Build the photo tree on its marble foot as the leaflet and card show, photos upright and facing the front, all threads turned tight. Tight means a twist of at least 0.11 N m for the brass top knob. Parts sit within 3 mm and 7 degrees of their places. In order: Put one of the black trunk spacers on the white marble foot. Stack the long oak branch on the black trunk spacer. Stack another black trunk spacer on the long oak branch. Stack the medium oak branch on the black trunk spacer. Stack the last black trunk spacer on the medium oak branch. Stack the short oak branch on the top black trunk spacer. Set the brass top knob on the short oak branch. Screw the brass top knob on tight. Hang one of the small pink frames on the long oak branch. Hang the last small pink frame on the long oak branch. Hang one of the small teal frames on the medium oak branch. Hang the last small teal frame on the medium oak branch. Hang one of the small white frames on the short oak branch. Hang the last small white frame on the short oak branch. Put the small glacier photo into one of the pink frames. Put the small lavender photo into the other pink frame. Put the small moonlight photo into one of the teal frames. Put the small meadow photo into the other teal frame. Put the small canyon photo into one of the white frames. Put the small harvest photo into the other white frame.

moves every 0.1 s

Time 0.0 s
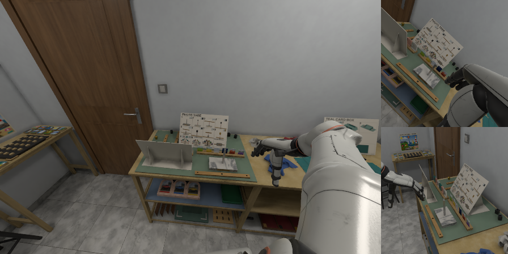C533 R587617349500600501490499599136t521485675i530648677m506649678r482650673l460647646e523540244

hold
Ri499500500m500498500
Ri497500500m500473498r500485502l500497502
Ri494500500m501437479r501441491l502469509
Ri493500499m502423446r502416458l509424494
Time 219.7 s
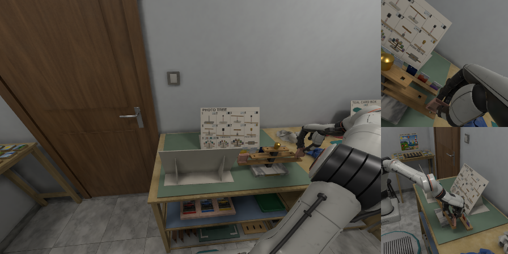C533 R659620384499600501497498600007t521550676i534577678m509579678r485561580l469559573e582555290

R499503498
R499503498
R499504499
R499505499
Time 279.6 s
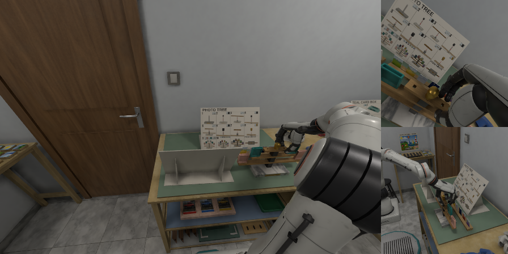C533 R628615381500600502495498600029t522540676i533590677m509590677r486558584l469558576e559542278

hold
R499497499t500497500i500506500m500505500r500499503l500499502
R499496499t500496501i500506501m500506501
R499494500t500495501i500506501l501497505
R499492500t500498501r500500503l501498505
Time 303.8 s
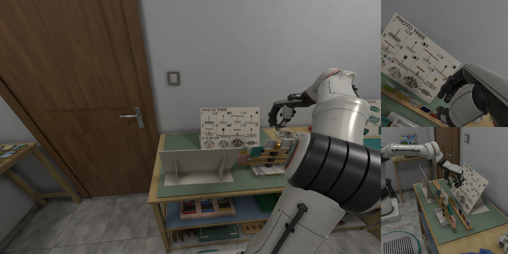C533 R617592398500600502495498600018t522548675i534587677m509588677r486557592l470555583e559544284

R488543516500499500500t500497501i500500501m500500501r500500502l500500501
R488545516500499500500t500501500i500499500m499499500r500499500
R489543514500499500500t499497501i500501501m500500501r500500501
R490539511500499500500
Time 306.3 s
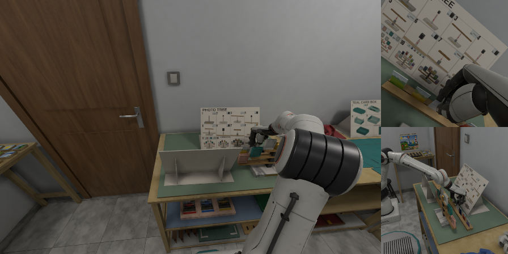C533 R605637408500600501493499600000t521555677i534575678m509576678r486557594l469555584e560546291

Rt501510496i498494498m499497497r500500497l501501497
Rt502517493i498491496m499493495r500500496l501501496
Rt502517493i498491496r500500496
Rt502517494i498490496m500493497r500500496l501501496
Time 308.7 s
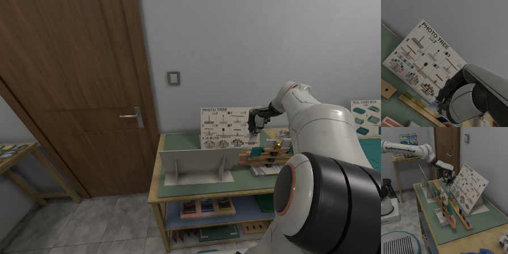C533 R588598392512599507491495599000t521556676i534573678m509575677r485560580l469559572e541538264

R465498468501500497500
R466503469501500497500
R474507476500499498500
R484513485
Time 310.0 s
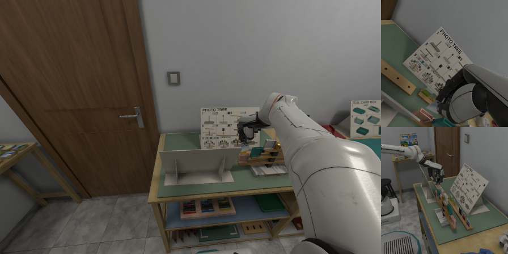C533 R573603378516598508490493599000t521556676i534573678m509575677r485560580l469559572e533539244

R500500500
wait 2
R500500499
R501501497500502500500
R501502495
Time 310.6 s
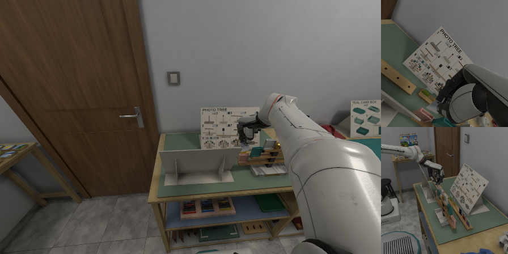C533 R573603377516598508491493599000t521556676i534573678m509575677r485560580l469559572e533539244

R501503495499502500500
R500503496499502501500
R499504498
R499504499i497490496m499494498r500501499
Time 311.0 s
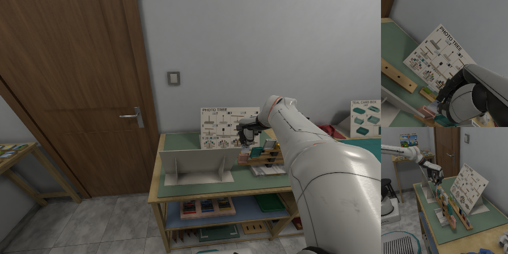C533 R573605376516599507494494600000t521556676i534573678m509575677r485560580l469559572e532539243

R497504499
R497504499
R499504500500500501500
R503504500499500504500
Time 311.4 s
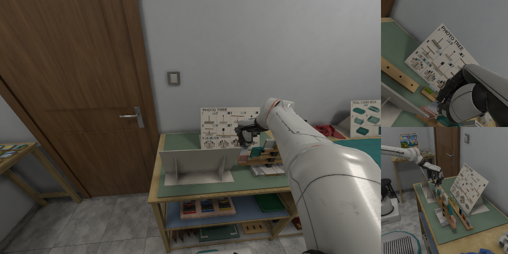C533 R572607376515599507494494600000t521556676i534573678m509575678r486561579l469559572e532539243

R505504500499500505500
R505504500500500505500
R505504500500500506500
R505504500499500506500
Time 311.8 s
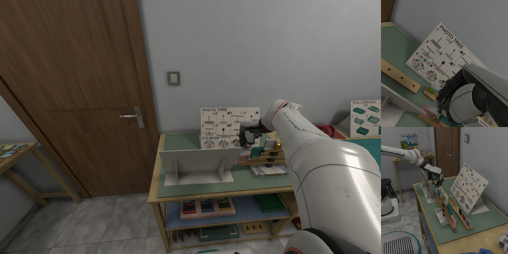C533 R573609376507600506494495600000t521556676i534573678m509575678r486561579l469559572e533539246

R505503500499500505500
R503502500
hold
hold
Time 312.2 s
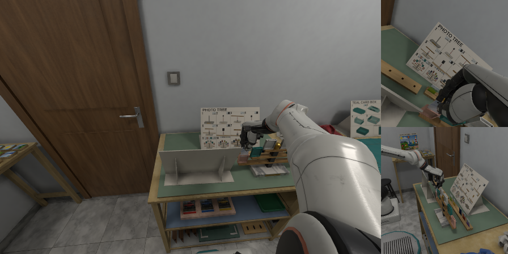C533 R574610376502600505494495600000t521556676i534573678m509575678r486561579l469559572e533538249

R501505500500500502500
R503512500500500505500
R503516500
R501516500
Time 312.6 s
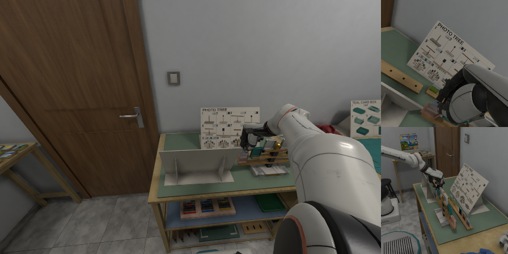C533 R575614376498600505494495600000t521556676i534573678m509575678r486561579l469559572e534538251

R499512500
R500509499
R500507499
R500504500
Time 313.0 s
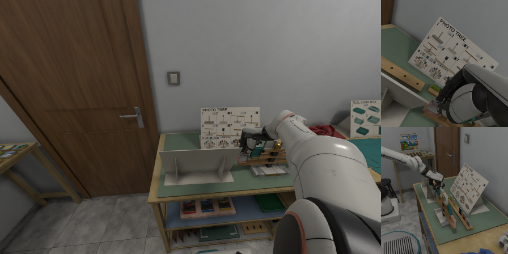C533 R575619376498600505495495600000t521556676i534573678m509575678r486561579l469559572e534538251

hold
hold
Rt502513496i498493498m500495498
R500499499t501504499i499498499m500498499
Rt500499500i500501500m500501500
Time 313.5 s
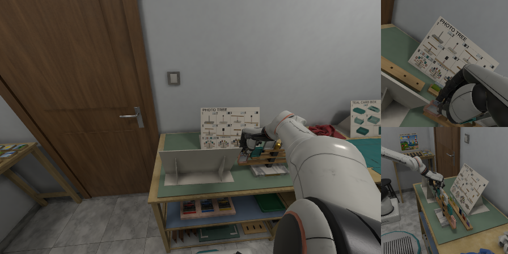C533 R575619376498600505495495600000t521556676i534573678m509575678r486561579l469559572e534538251

R500498500t500499500
R500496500t500499500i500502500m500502500
R500493500t500498500i500502500m500503500
R500488500t500494500i500507500m500507500r500499502l500499502
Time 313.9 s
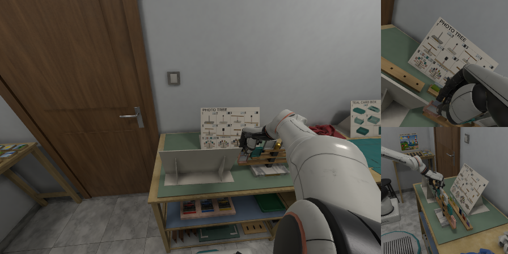C533 R575618376498600505495495600002t521554676i534576678m509577678r486561579l469559572e534538251

R500486500t500491500i500512500m500510500
R500490499t500494500i500510500r500497509l500499506
Rm500504500r500498506l502496506
Rl501498508
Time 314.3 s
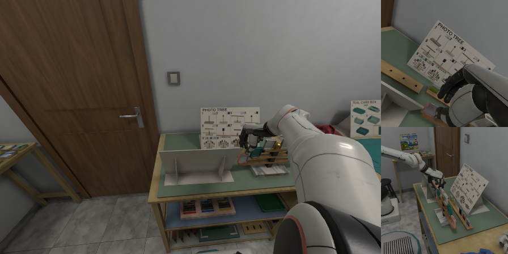C533 R575614376498600505495495600020t521546676i534587678m509587678r486558587l469557578e534538251

Rr500498504
R500498500r500498504l500501504
R499489502r500499504l501500502
R498479505r500500503l501500502
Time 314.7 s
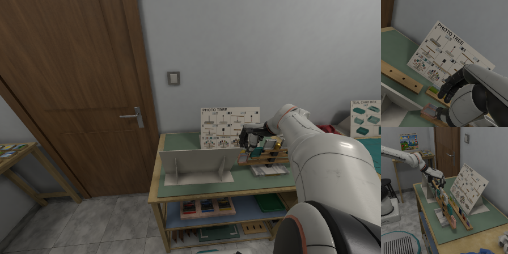C533 R575612376498600505495495600020t521546676i534587678m509587678r486556591l469556583e534538251

R500473510500500499500r500501502l501499501
R504473514500500498500r500501502
R517478520500500498500
R530487525499500498500
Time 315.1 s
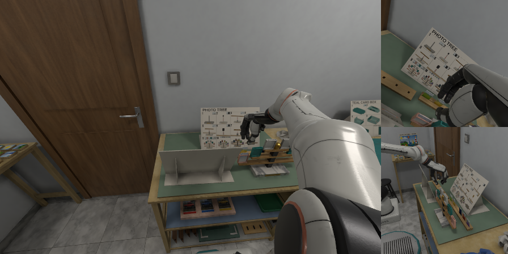C533 R576602381500600505494495600020t521546676i534587678m509587678r486557593l470555585e537538256

R539494528499500498500
R542499528500499498500
R544500528501499497500
R543500528500500497500
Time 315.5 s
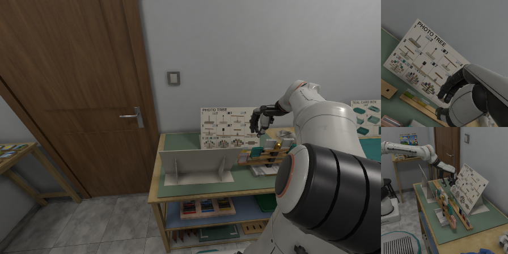C533 R596599395504600503493497600020t521546676i534587678m509587678r486557594l470555585e547539273

R543500529500500496500
R543501528501500496500
R544501526501500496500
R545503524501500496500
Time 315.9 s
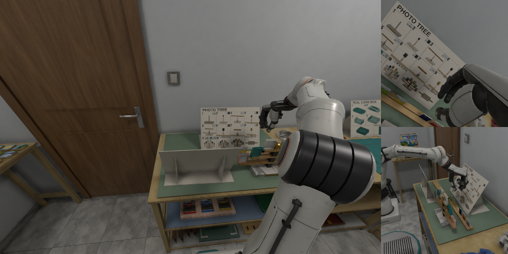C533 R615600408508600502493499600020t521546676i534587678m509587678r486557594l470555585e560545289

R545510519501500496500
R546517512501500496500
R545523504501500496500
R543527498501500496500
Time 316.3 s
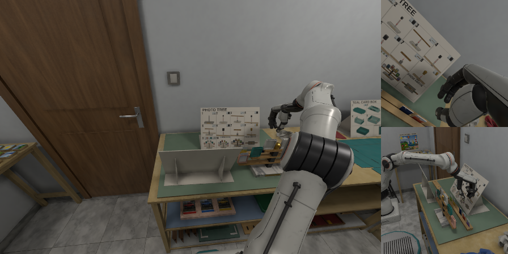C533 R635607414513599501492500600020t521546676i534587678m509587678r486557594l470555585e572555300

R541529495501500497500
R538529495501500497500
R529528496
R520526497500500498500
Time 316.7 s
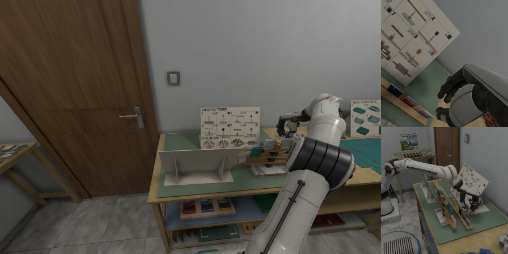C533 R652620413515599502492500600020t521546676i534587678m509587678r486557594l470555585e580561303

R511523497500500498500
R503518498
R499509498
hold
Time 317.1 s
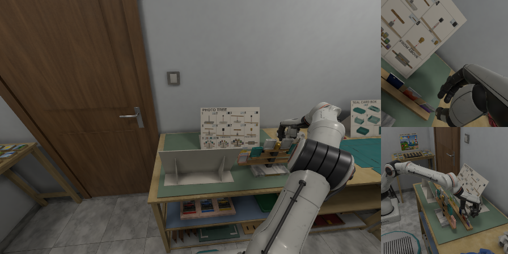C533 R655629412517599501492500600020t521546676i534587678m509587678r486557594l470555585e581562304

hold
hold
hold
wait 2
R498497498
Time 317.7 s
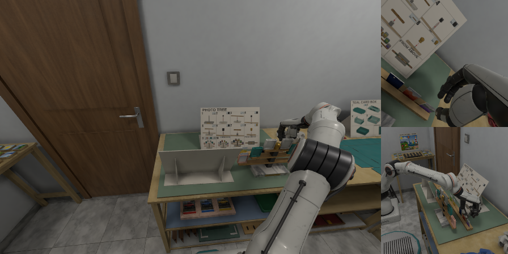C533 R655628412517599501492500600020t521546676i534587678m509587678r486557594l470555585e581562304

hold
hold
hold
R496507499
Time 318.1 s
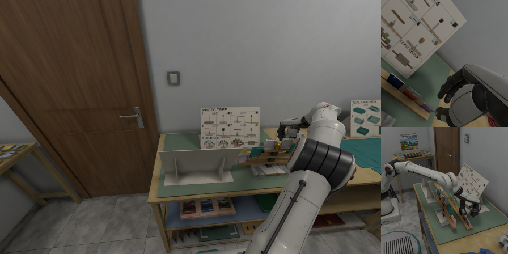C533 R655628412517599502492500600020t521546676i534587678m509587678r486557594l470555585e581562303

R493514498
R494516498
R495515498t500502500i500497500m500498500
R496512499t500505500i500495500m500495500
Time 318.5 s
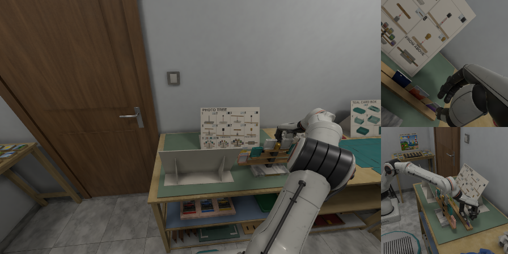C533 R652636412517599501492500600018t521547676i534586678m509586678r486557594l470555585e580561303

R497508499i500495500
Rt500504500i500495500m500495500
Rt500504500i500495500m500495500
Rt500504500i500495500m500495500
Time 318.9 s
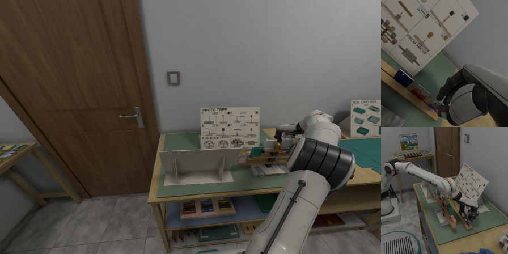C533 R652638412517599501492500600005t521552677i534579678m509579678r486557594l470555585e580561303

R499499499t500504500i500494500m500495500
Rt500504500i500495500m500495500
Rt500504500
Rt501504499i499498499m500499499
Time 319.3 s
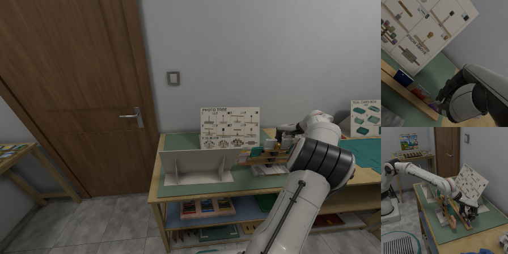C533 R652638412517599502492500600000t521555677i534575679m509575678r486557594l470555585e580561303

Rt501511496i498495497m499497497r500501497l500501497
Rt502517493i497492496m499493495r500500496l501500496
Rt502517494i498491497m499492496r500500496l501501496
R499497499i498491497r500500496l501501496
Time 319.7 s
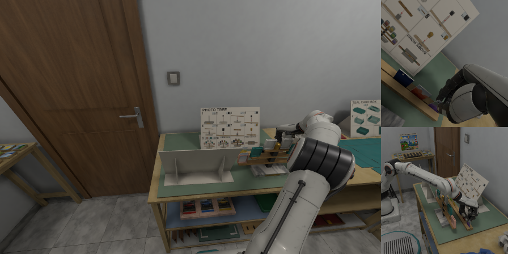C533 R652638412517599501492500600000t521557676i534574678m508575677r486557589l470556580e580561303

R499488499r500500496l501501496
R500478497r500501496
R502468491500500501500r500501496l500501497
R505463485501500503500
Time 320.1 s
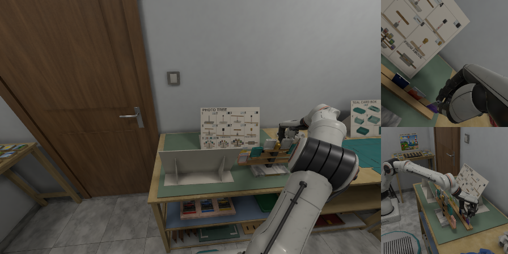C533 R653628410516599502492499600000t521557676i534574678m508575677r486558584l470557576e579560301

R508461477502499505500r499501496l500501497
R510460470502500507500
R511460467501500508500r499501497l500501497
R511462466501500508500
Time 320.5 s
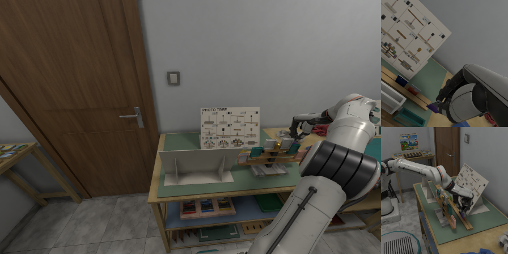C533 R657611398507600505491496600000t521557676i534574678m508575677r486558581l469559573e582558296

R511466467501500507500r500502498l500501499
R509472470501500506500
R505488479
R503500487499500502500
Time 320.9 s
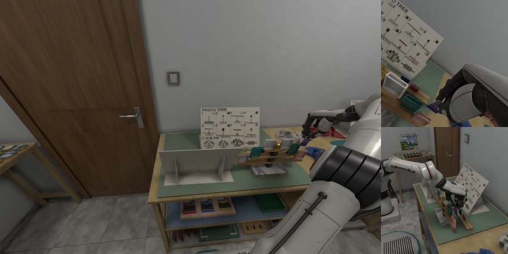C533 R660602387501600507492493599000t521557676i534574678m508575677r486560579l469559572e585558292

R500504495
R500502498
hold
R499499499
hold
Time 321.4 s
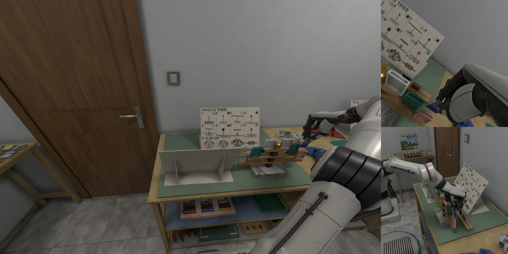C533 R661603386500600506492494599000t521557676i534574678m508575677r486560579l469559572e585558291

R498500498
R498502496499500501500
R498502494
R498502494499501501500
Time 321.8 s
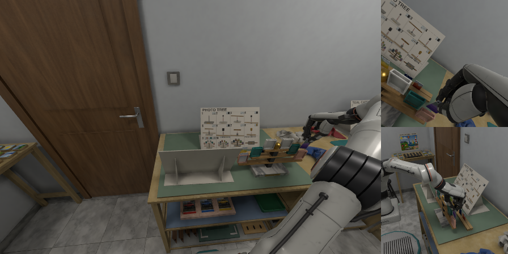C533 R660604385499600505492495600000t521557676i534574678m508575677r486560579l469559572e585558291

R497501495
R498502496
R499503498
R500504499
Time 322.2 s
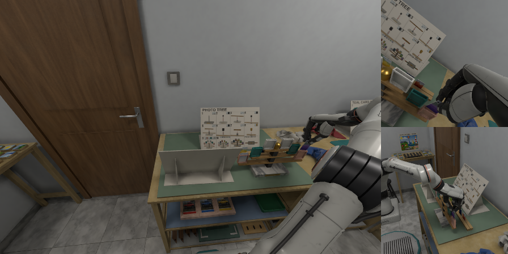C533 R660605383498600505493495600000t521557676i534574678m508575677r486560579l469559572e584557290

R502504500
R502504499
R499503499500500498500
R496503499500500496500t501516494m500493497r499501500
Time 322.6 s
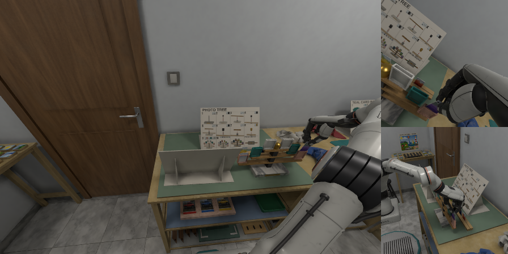C533 R661608383499600504493496600000t521557676i534574678m508575677r486560579l469559572e584557290

R495503499501500495500
R495504499501500494500
R494503499501500494500
R493503499500500494500
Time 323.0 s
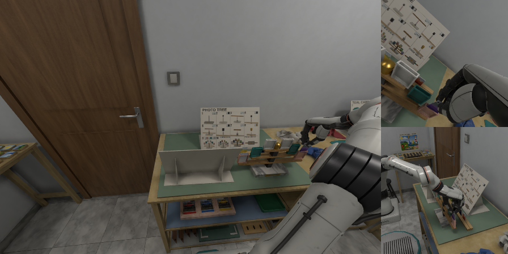C533 R659610384507600505492495600000t521557676i534574678m509575677r485560580l469559572e579552287

R494503498500500495500
hold
R498499499500500499500
hold
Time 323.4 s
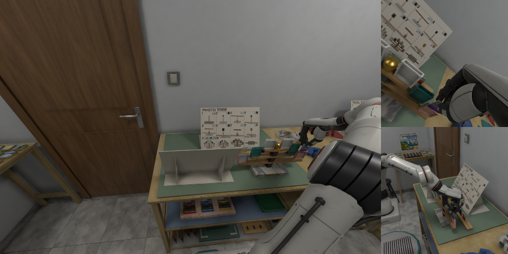C533 R658611383512599505492495600000t521557676i534574678m509575677r485560580l469559572e575550286

hold
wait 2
R500499500
hold
hold
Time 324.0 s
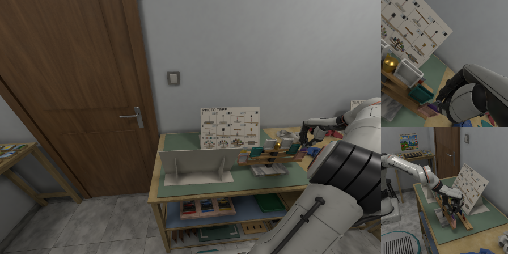C533 R659611383512599505492496600000t521557676i534574678m509575677r485560580l469559572e576550286

hold
R497505500501501498500
R495511499501501496500
R495513499501500497500
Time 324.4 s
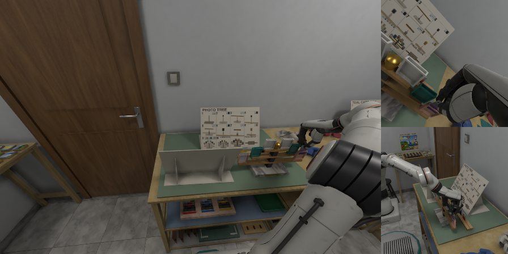C533 R658614384515599506493495600000t521557676i534574678m509575677r485560580l469559572e574549285

R498511499
R500511499
R500509499
R499505500
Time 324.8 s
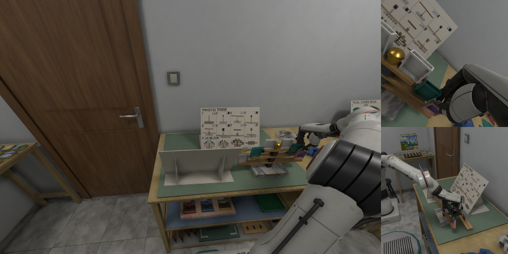C533 R658619383515599506493495600000t521557676i534574678m509575677r485560580l469559572e573549285

R498503500
hold
hold
R499499499t501512496i499494498m499494498
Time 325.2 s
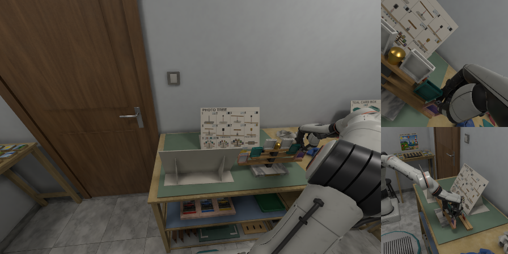C533 R658619384515599507493495600000t521557676i534574678m509575677r485560580l469559572e573549285

Rt500504499i500498499m500498499
Rt500499500i500501500m500501500
R499498499t500499500i500502500
R499496499t500499500i499502500m500502500
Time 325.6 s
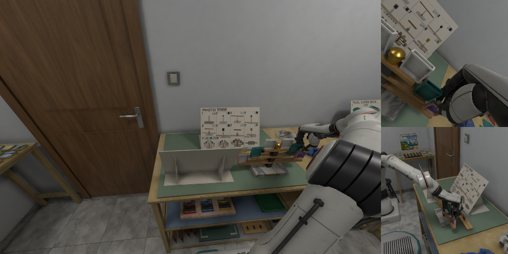C533 R658619384515599506493495600000t521555676i534576678m509577678r485560580l469559572e573549285

R499492500t500498500i500502500m500503500
R499487500t500494500i500507500m500506500r500499502l500499502
R499485499t500491500i500510500m500509500r501496504l500500504
R500490499t501494500i500509500r500498508l501497507
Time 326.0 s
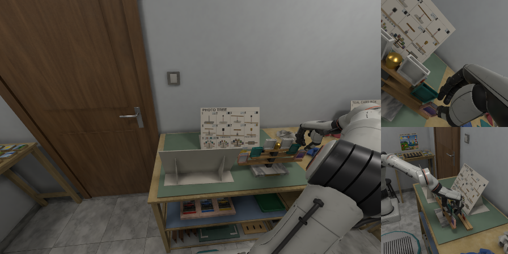C533 R658614384516599507493494600015t521548676i534584678m509584678r486558583l468559575e573548285

Rt501497500r500499506l501499504
Rr500500504l502497505
Rt500499500r500500503l501498504
R498497501r500500503l501498504
